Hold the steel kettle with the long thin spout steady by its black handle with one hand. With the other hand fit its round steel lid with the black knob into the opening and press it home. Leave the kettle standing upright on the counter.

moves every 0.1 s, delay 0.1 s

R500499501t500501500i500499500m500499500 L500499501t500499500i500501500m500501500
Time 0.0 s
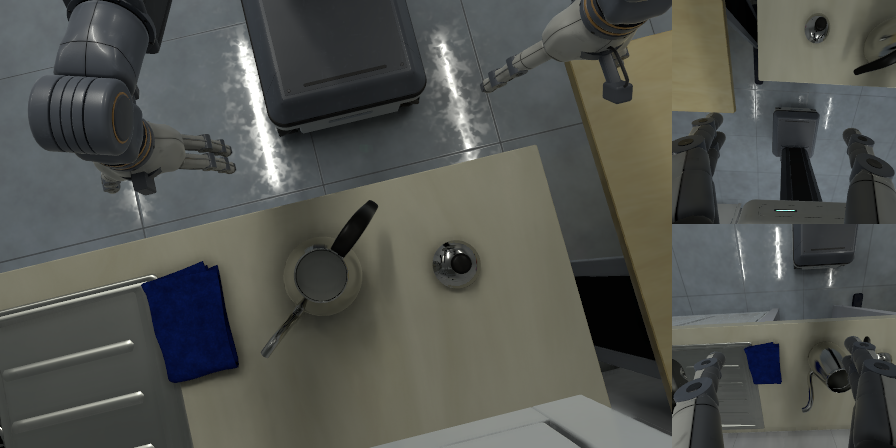C584 R449680287500600500597500524126t500425646i512574647m488574647e450626311 L567668317500600500403500475126t500575645i512426647m488426647e562617340

R505501501498502499500t500509500i500491500m500491500 L499505496498500500500t500491500i500509500m500509500
R514504501495505497500t500512500i500488500m500488500 L496514487496500499500t500488500i500512500m500512500
R523508502492507494500t500511500i500489500m500489500 L494523479494500498500t500489500i500511500m500511500
R529511502490509492500t500508499i500490499m500490499 L492529473492500498500t500491500i500511500m500511500
R533513502490511491500t500507500i500489500m500489500 L491532470491500498500t500493500i500511500m500511500
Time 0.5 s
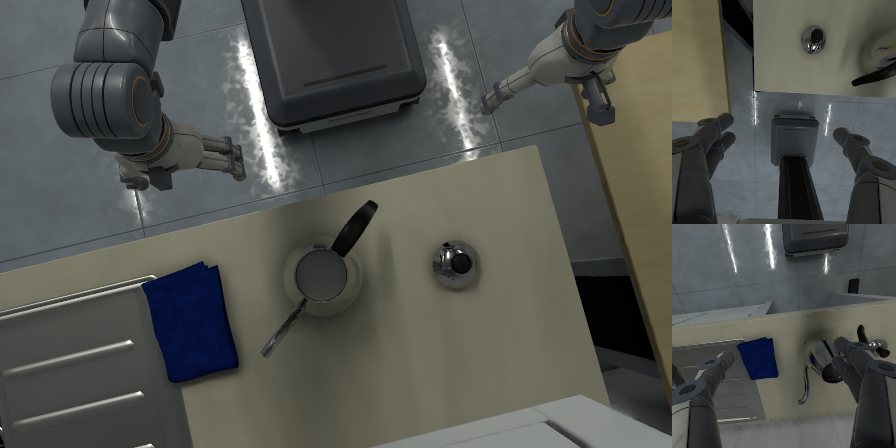C584 R460684286508599487599493512102t500439646i512558647m488558647e454630317 L564679306502600490403500475102t500561646i512441647m488441647e559626337

R534513502490511490500t500506500i500496500m500496500 L492533469491500498500t500494500i500504500m500504500
R534513501490510490500t500506500i500495500m500495500 L492534469491500497500t500494500i500504500m500504500
R533513501490510490500t500497500i500499500m500499500 L491534469491500497500t500502500i500501500m500501500
R533513501490511489500t500502501i500493500m500493500 L491534469490500498500t500499501i500506500m500506500
R532513501491510488500t500502500i500499500m500499500 L491534469490501498500t500498500i500502500m500502500
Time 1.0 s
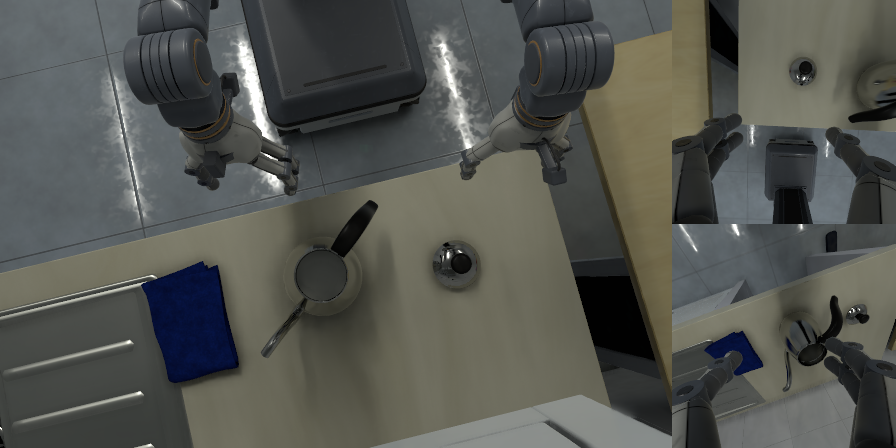C584 R477691286520593469597477496093t500442646i512552647m488552647e463641330 L559696290506597476403500475093t500557646i512447647m488447647e553643329

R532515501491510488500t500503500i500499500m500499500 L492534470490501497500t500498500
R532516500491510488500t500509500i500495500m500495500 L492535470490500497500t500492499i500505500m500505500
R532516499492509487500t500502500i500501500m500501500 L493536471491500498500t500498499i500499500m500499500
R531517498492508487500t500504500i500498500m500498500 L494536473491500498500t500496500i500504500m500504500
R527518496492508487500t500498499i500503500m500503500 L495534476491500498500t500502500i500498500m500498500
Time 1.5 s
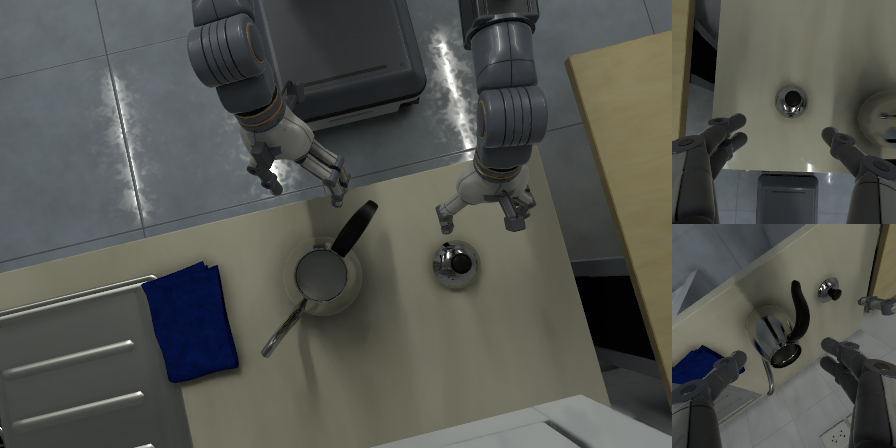C584 R495701284533580450588454484083t500449646i512549647m488549647e471654339 L555716273510592461403500475084t500551646i512450647m488450647e548662323

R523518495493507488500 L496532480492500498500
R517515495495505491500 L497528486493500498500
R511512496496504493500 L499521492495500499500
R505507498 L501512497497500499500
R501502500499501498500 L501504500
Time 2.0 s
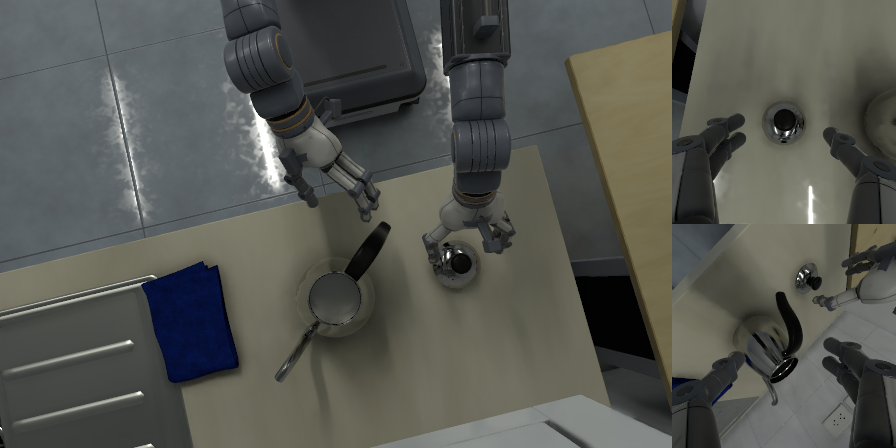C584 R503708281539570440578440481086t500448645i512551647m488551647e474665342 L555730266512587452403500475086t500553646i512449647m488449647e545675321

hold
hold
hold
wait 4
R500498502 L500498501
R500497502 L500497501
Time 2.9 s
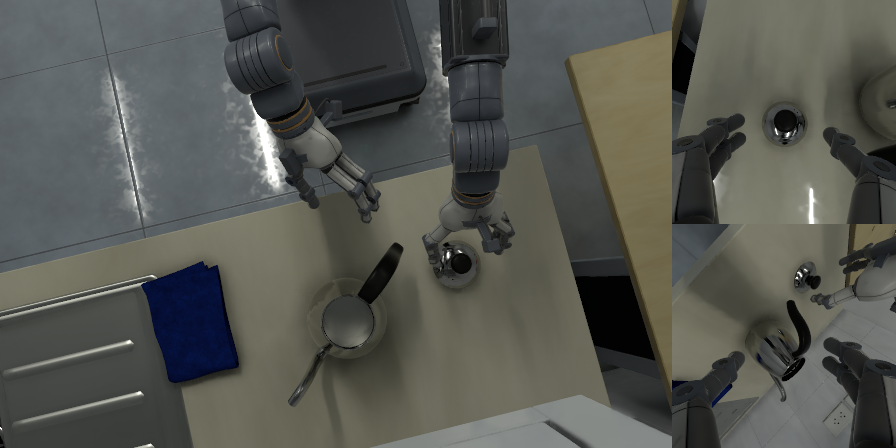C584 R503708281539570440577440481086t500448645i512551647m488551647e474666343 L554730266512587452403500475086t500553646i512449647m488449647e545676321

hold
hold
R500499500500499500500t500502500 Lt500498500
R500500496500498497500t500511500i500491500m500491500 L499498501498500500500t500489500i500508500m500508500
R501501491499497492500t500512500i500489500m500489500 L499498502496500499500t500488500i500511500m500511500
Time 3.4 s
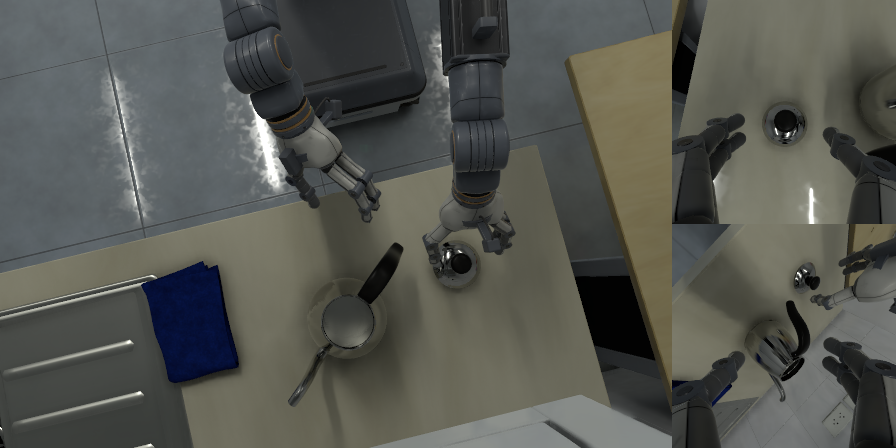C584 R503708280541569441577438482083t500450645i512550647m488550647e473666342 L554730266512586451403500475083t500550646i512450647m488450647e545676321

R501503486499495489500i500489500m500489500 L499499502496500499500t500494500i500505500m500505500
R502504482500493487500t500501500i500499500m500499500 L500499501496500499500
R502504480500492485500t500494500i500498500m500498500 L500498501495500499500t500505500i500503500m500503500
R502503480500493485500t500501500i500498500m500498500 L500498501495500499500t500502500i500504500m500504500
R501503481500493485500t500505500i500496500m500496500 L499498502495500499500
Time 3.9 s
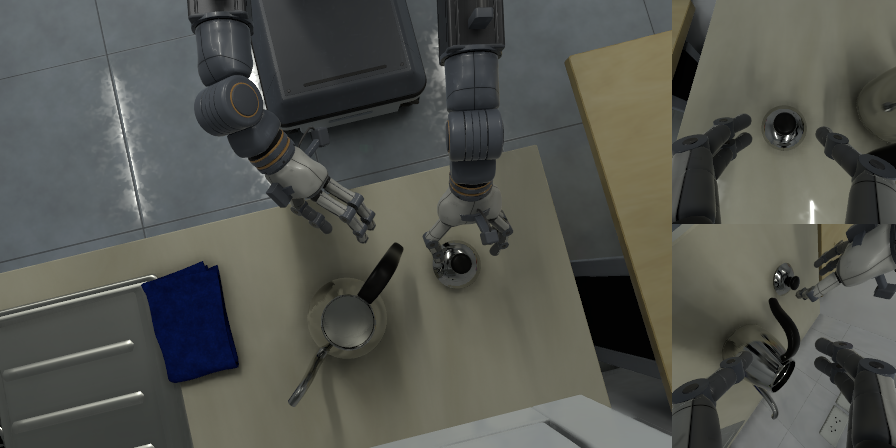C584 R504711270563556446561421490069t500455645i512541647m488541647e464674329 L554730266514582444403500475070t500546646i512458647m488458647e545678326

R502504481500493486500t500513499i500492499m500492499 L499498502495500498500t500497500
R502503483500493487500t500502500i500498500m500498500 L499499501496500499500t500496500
R501502486500494489500i500501500m500501500 L500499501497500499500t500496500
R501501489500496492500 L500499501498500499500i500503499m500503499
R501501493500497495500 L500498501498500500500t500492499i500508499m500508499
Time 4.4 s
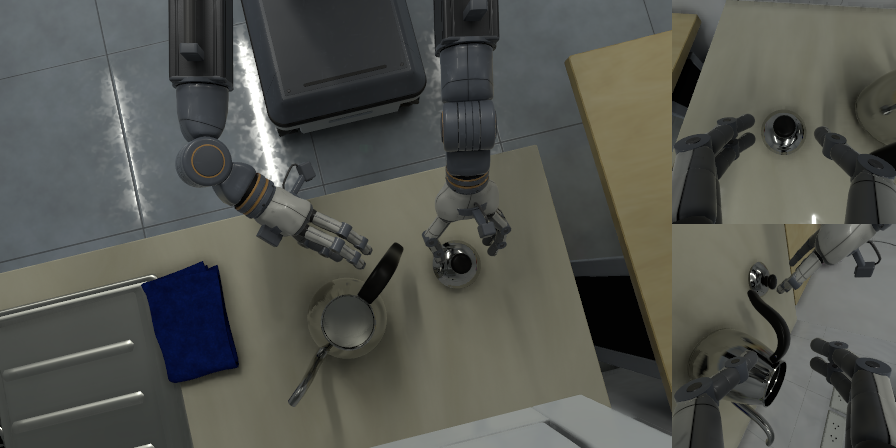C584 R505713262579540454543410496060t500461645i512538647m488538647e457683315 L554730266516577439403500475064t500542646i512461647m488461647e543680329

R500500497500498497500 Lt500497500i500502500m500502500
L500498502499500500500t500500499i500498500m500498500
Lt500503500
Lt500502500
hold
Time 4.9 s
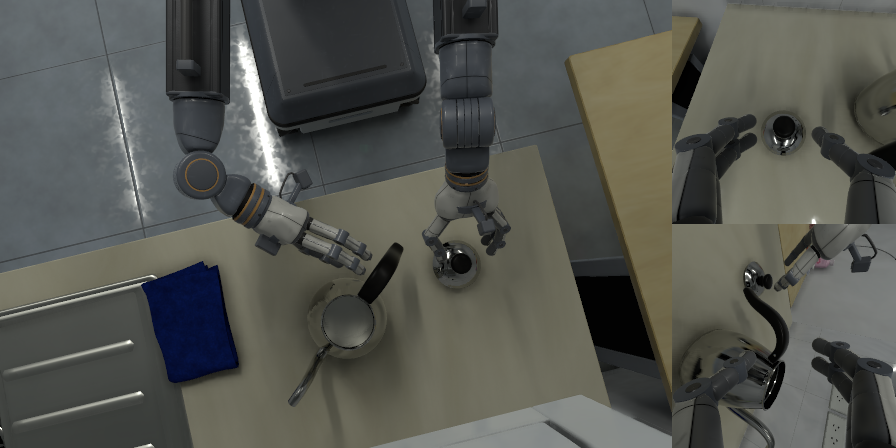C584 R505713261581538456541409497061t500460645i512539647m488539647e456685313 L554729266516577438403500475062t500540645i512461646m488461646e543680330

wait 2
R506501499t500505500i500495500m500495500 L501504498t500495500i500505500m500505500
R511505497 L501511496
R516508495t500505500i500495500m500495500 L502516495t500495500
R518508493500499500500t500505500i500495500m500495500 L502517495t500495500i500505500m500505500
R518507494t500505500i500495500m500495500 L502516495t500495500i500505500m500505500
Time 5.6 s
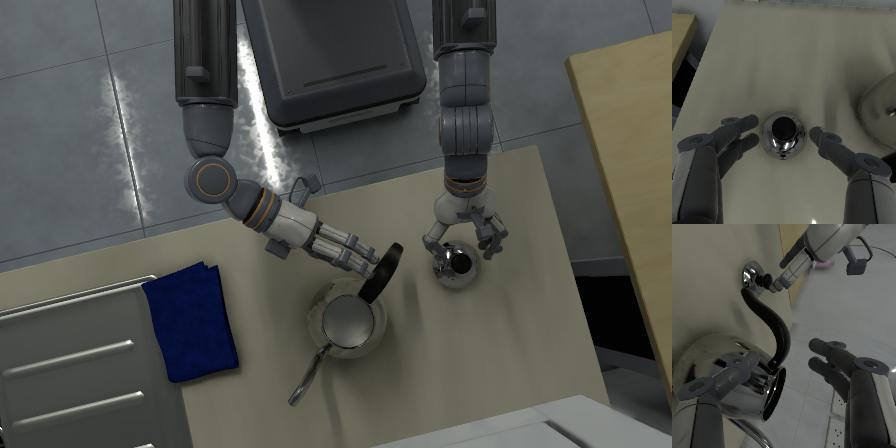C584 R511716258581538456541409497052t500465645i512534647m488534647e461688310 L555735264516577438403500475053t500536646i512465646m488465646e544686327

R514506496t500505500i500495500m500495500 L501513495t500495500i500505500m500505500
R510503498t500505500i500495500m500495500 L501510497t500495500i500505500m500505500
R507501498t500505500i500495500m500495500 L500506499t500495500i500505500m500505500
R504500499t500505500i500494500m500494500 Lt500495500i500505500m500505500
Rt500505500i500494500m500494500 L500499501t500495500i500505500m500505500
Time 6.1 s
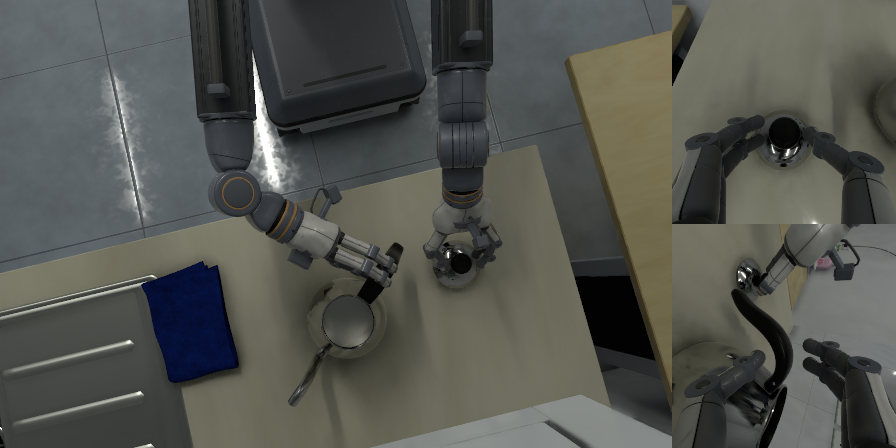C584 R517719256582538457541409497038t500472646i512527647m488527647e466690307 L555741262516577438403500475039t500528646i512472646m488472646e544690325

Rt500505500i500494500m500494500 Lt500495500i500505500m500505500
Rt500505500i500494500m500494500 Lt500495500i500505500m500505500
Rt500505500i500494500m500494500 Lt500499500i500505500m500505500
Rt500505500i500494500m500494500 Lt500494498i500503499m500503499
Rt500505500i500494500m500494500 Lt500488496i500507498m500507498
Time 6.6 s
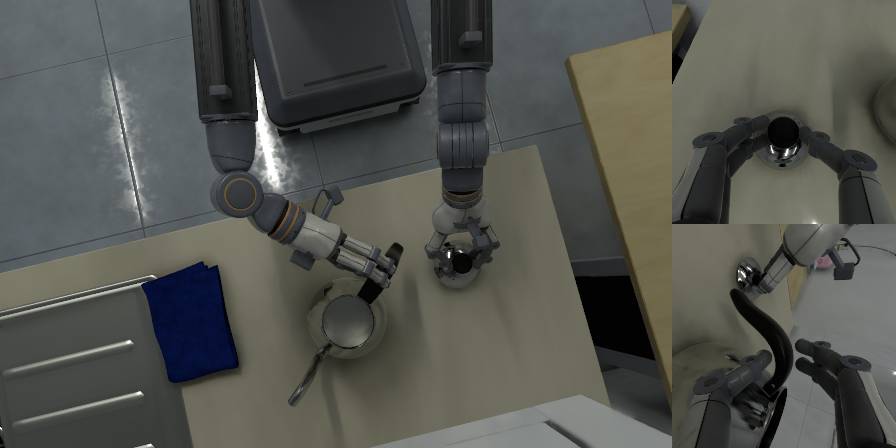C584 R517719256582538457541409497022t500480645i512518647m488518647e466690307 L555741262516577438403500475031t500525646i512477647m488477647e544690325

Rt500505500i500494500m500494500 Lt500483493i500510496m500510496
Rt500505500i500494500m500494500 Lt500484494
Rt500500499i500494500m500499500 L500497501i500512496m500512496
Rt500502499i500498499m500497499 L499487501500501500500t500485495
Rt500508497i500495497m500493497 L499475500500502500500
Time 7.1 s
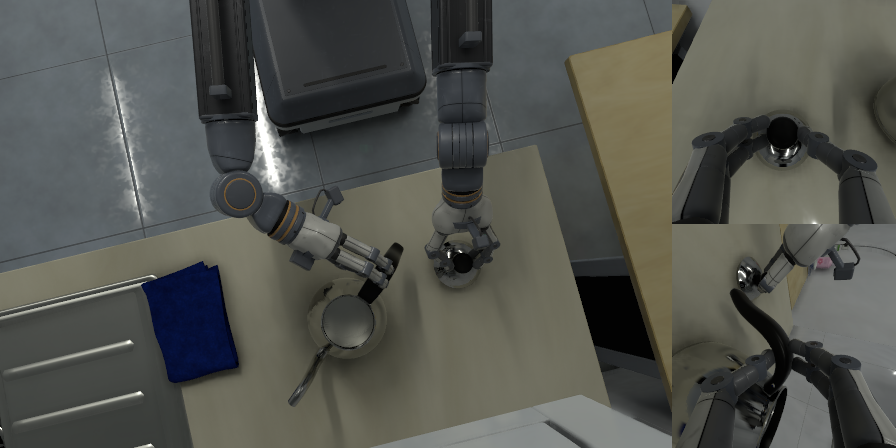C584 R517719256582538457541409497013t500483646i512512648m488514648e466690307 L555741262515577438403500476028t500522645i512477646m488477646e544689325

Rt500514495i500492496m500489496 L497462498500505500500
Rt500517493i500489495m500487495 L494454496500508500500
Rm500487495 L492450495500509500500
L491450495500509500500
L490450494500509500500
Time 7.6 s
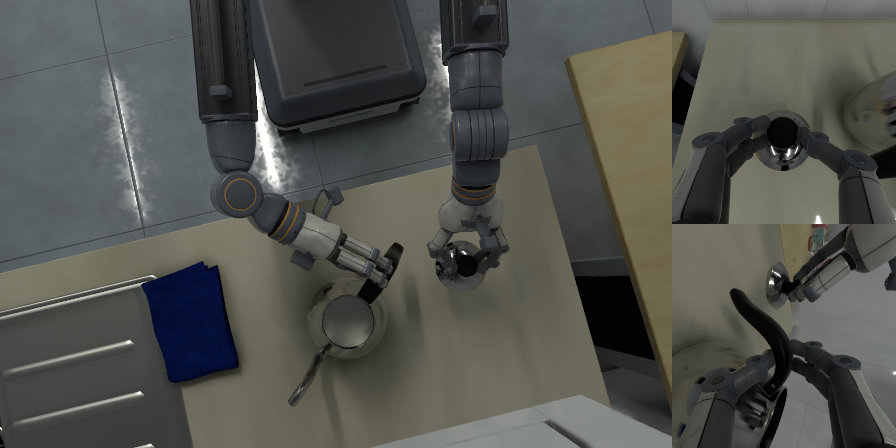C584 R517719256582538457541409497010t500485645i512511646m488513647e466690307 L552719260508577436401500487028t500522645i512477646m488477646e546669324

L489450493500510500500
L486452490500510500500
L481456487499510500500
L473465482499510500500
L466476478500509500500
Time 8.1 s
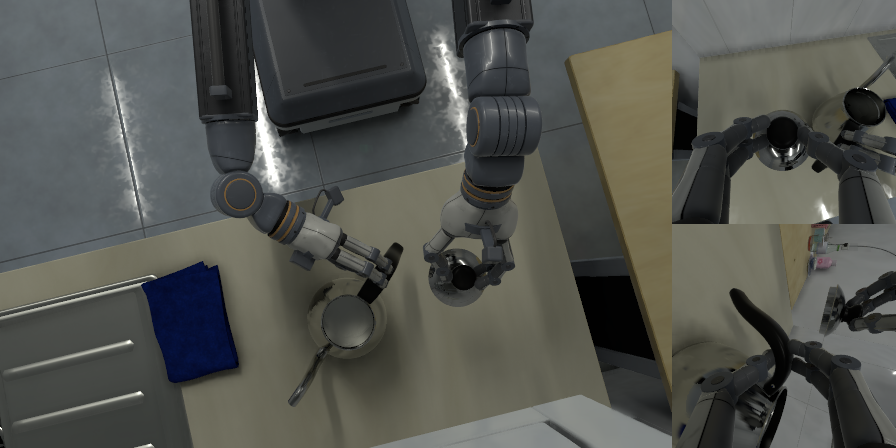C584 R517719256582538457541409497010t500485645i512511646m488513647e466690307 L542693252495577436400500508028t500522645i512477646m488477646e543650317

L462491475500509501500
L461504475500509501500
L465511478499509500500
L471513481499508500500
L478511486500506500500
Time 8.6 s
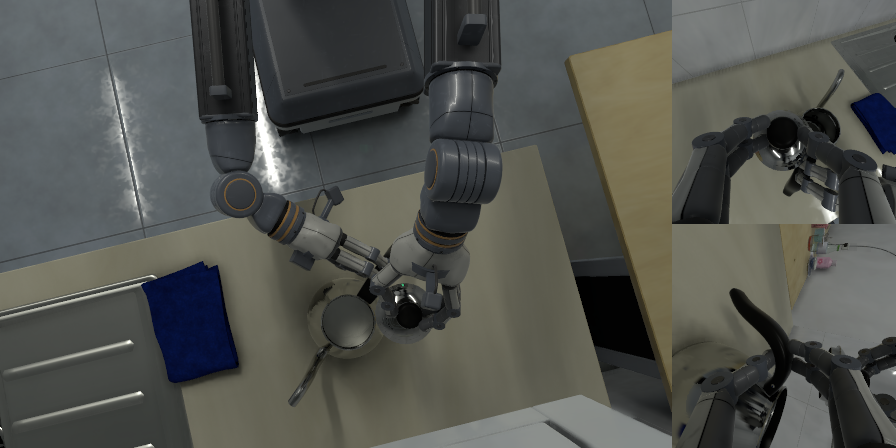C584 R517719256582538457541409497010t500485645i512511646m488513647e466690307 L523694241486577437403500523028t500522645i512477646m488477646e532651303

L485507491500504500500
L492502497
L497500500
hold
hold
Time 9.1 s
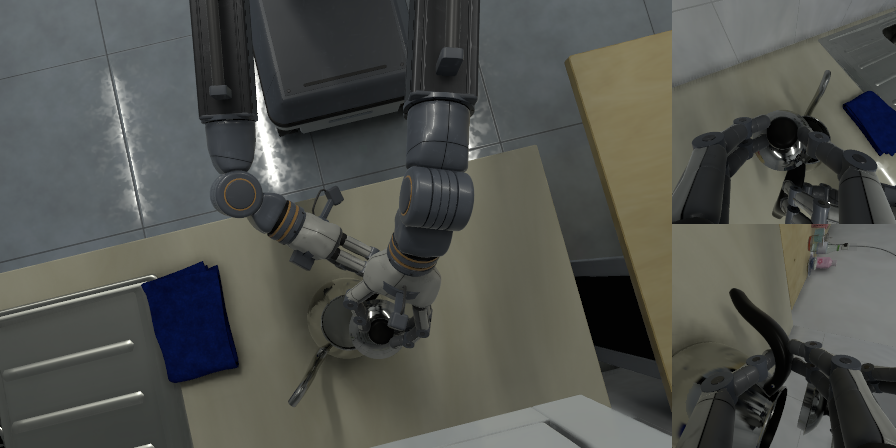C584 R517719256582538457541409497010t500485645i512511646m488513647e466690307 L518697237482577438404500527028t500522645i512477646m488477646e530653300

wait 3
L495500502t500483495i500515496m500514496
L490502503499500500500t500483494
L486503504m500515496
L486504504499500500500t500482493i500515495
L485504503
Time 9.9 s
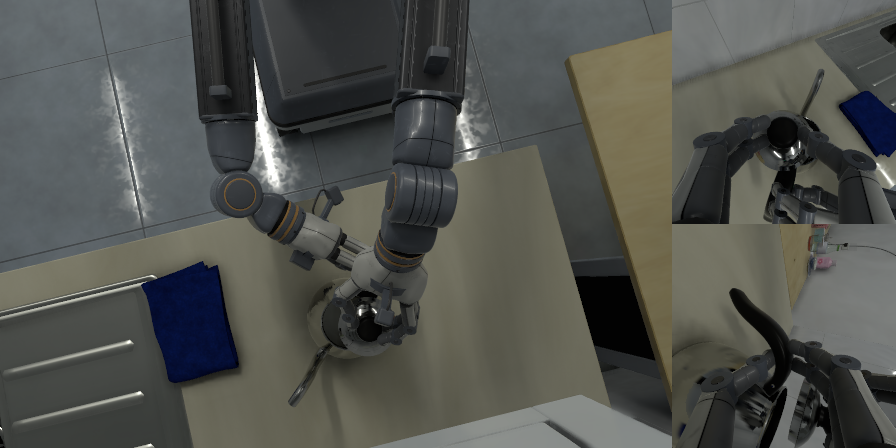C584 R517719256582538457541409497010t500485645i512511646m488513647e466690307 L512699238482576438404500527028t500523645i512478646m488478646e525655302

L485504503
L489506503
L493508503
L497508502
L499507501
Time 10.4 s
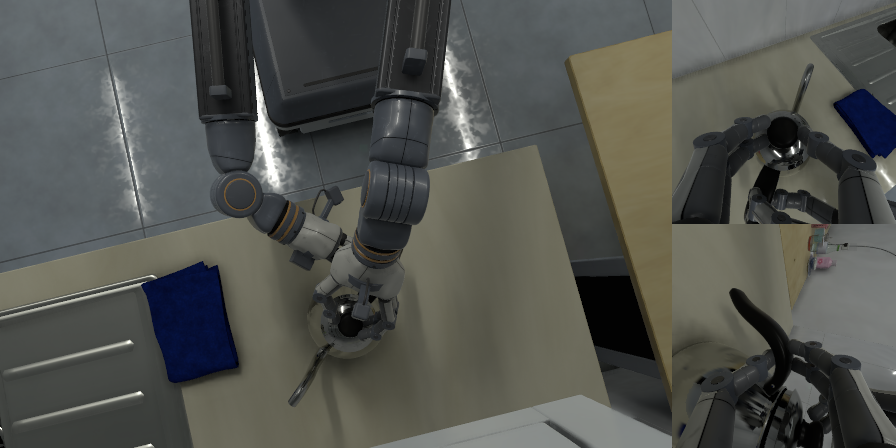C584 R517719256582538457541409497010t500485645i512511646m488513647e466690307 L507704239482576437404500527028t500522645i512478646m488478647e521659303

L500506501
L500506502
L500505502
L500504501
R500498501 L500506501500500500500
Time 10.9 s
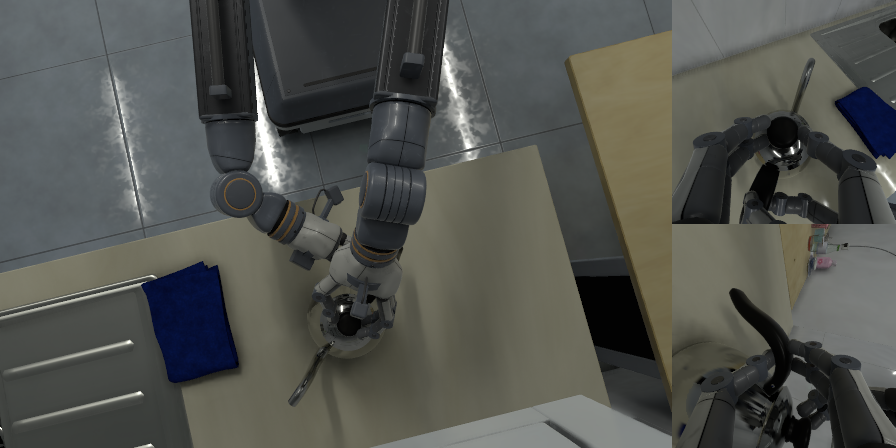C584 R517719256582538457541409497010t500485645i512511646m488513647e466690307 L507706239482576437404500527028t500522645i512477646m488478646e521662303

hold
L501506501
L501506501
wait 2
Rt500508497i500495498m500493497 L501504501t500491497i500508498m500507498
Rt500501500i500499500m500499500 L501502501t500500501i500501500m500501500
Rt500498500i500502500m500502500 L500501501t500501500i500499500m500499500
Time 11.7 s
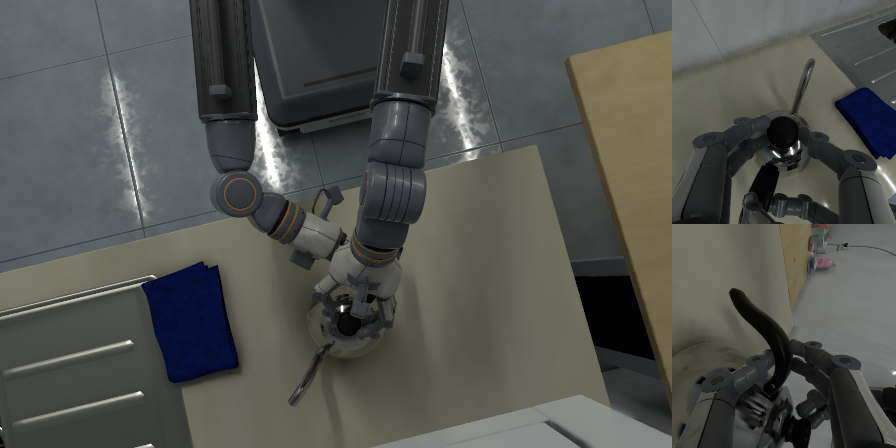C584 R517719256582538457541409497012t500483646i512512646m488513647e466690307 L507707239482575437404500527030t500524646i512477646m488478647e521662303

Rt500498500i500503500m500503500 L500500501t500502500i500497500m500497500
Rt500497500i500504500m500504500 Lt500503499i500496500m500496500
Rt500493500i500509500m500509500 Lt500508500i500492500m500491500
Rt500485499i500517500m500516499 Lt500517500i500485500m500484500
R498498502t500478499i500523500m500522499 L501496502t500519500i500483500m500481500
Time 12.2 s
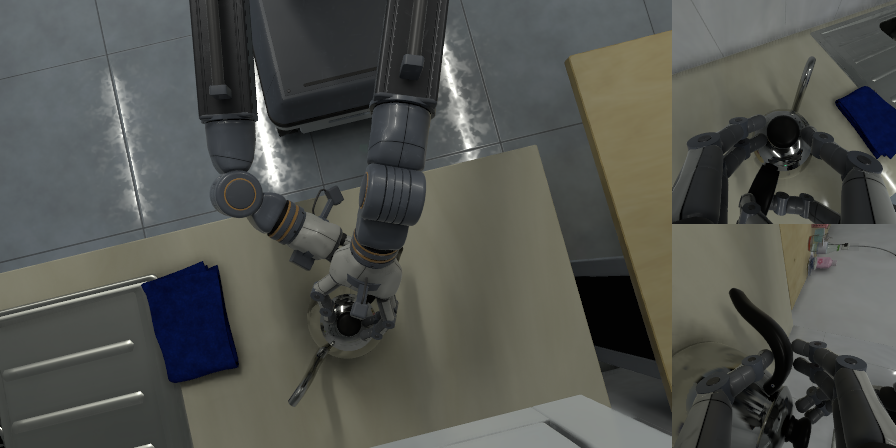C584 R517719256582538457541409497028t500476646i512521646m488522647e466690307 L507707239482576437404500527046t500532645i512468647m488469647e521662303

R488493507t500478500i500524500m500523500 L501488505t500514500
R476488513t500485500i500517500 L502477509i500492500
R467484522 L504467514
R464484530 L509463518m500499500
R471489537i500502500 L517469524
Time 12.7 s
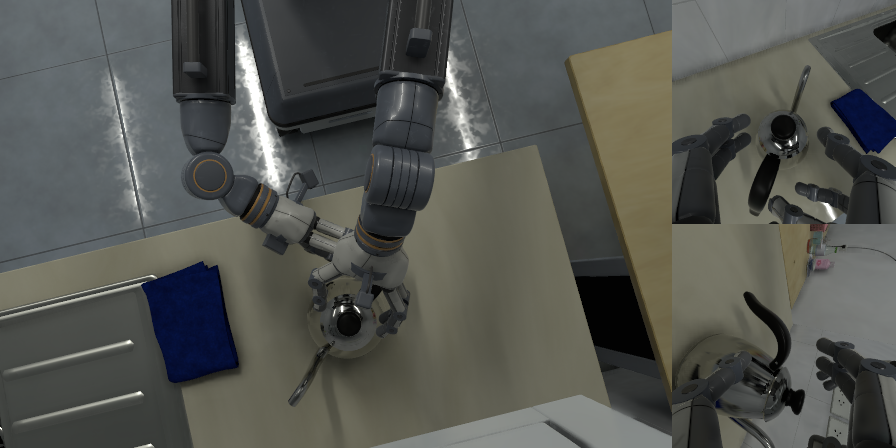C584 R504713265582538456541409497073t500454646i512544647m488544647e455685316 L509695244482576437404500527073t500546645i512455647m488455647e523651308

R482495540 L524478529
R490498534 L526487529
R494499524 L524493525
R497499513 L519496518
L513496513
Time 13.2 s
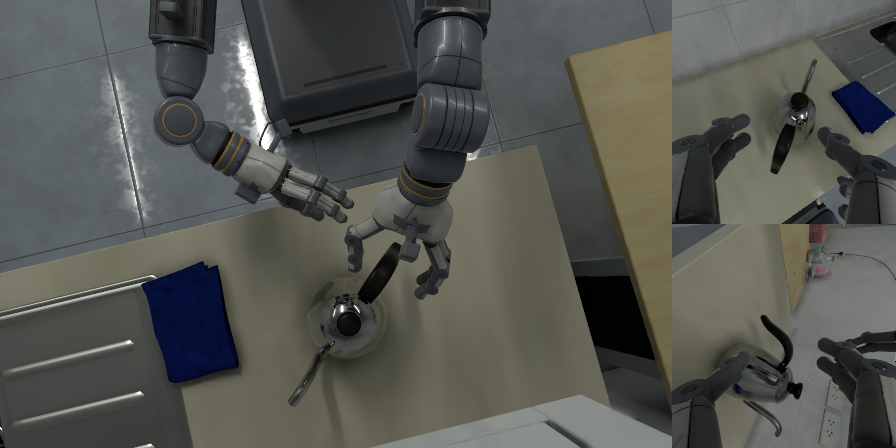C584 R498712280582538456541409497074t500454645i512545647m488545647e450684331 L522688257482576437404500527074t500546645i512455647m488455647e533647321

L507497507
hold
L500499501
hold
hold
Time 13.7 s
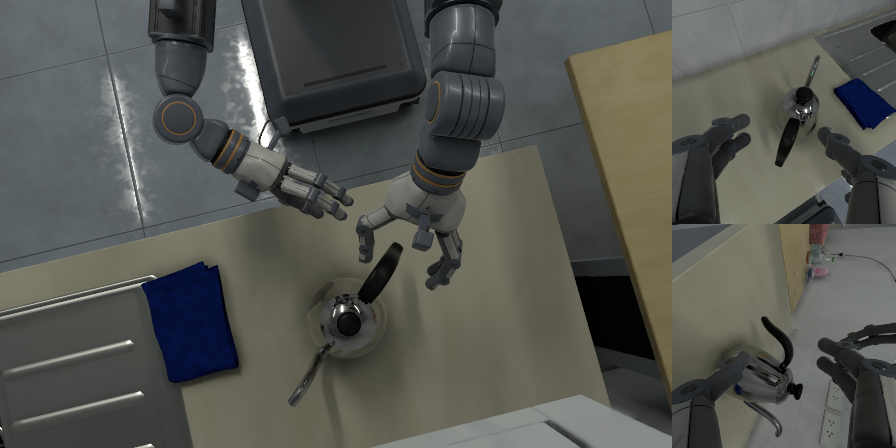C584 R498712280582538457541409497074t500454645i512545647m488545647e450684331 L523688259482576437404500527074t500546645i512455647m488455647e535646322

hold
hold
hold
hold
hold
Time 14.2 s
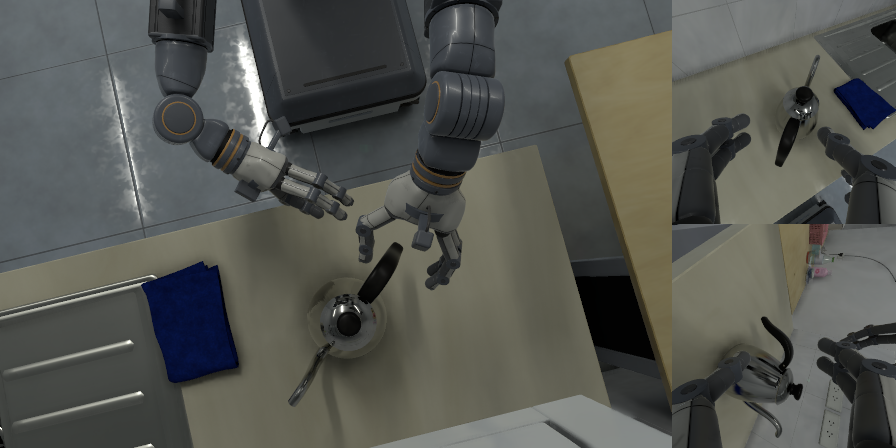C584 R498712280582538457541409497074t500454645i512545647m488545647e450684331 L523688259482576437404500527074t500546645i512455647m488455647e535646322

done
